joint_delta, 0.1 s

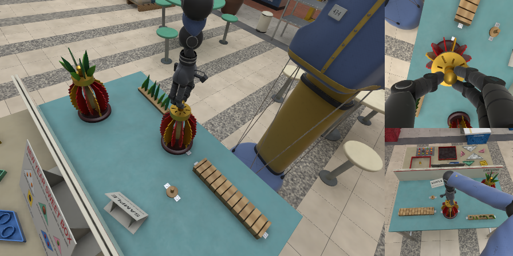R joints 97 28 -107 99 -74 2 128, 784 -93 286, 3 1 -100, 84 54 3, 15, tips 0 -20 176, 15 19 178, -15 17 177. Torso joints 894. Base. Camera 1063 436 813, -37 -54 -76, -90 43 13

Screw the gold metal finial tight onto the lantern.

R510499491502506507534486t500515494i500488496m500492497 T497 B500500500
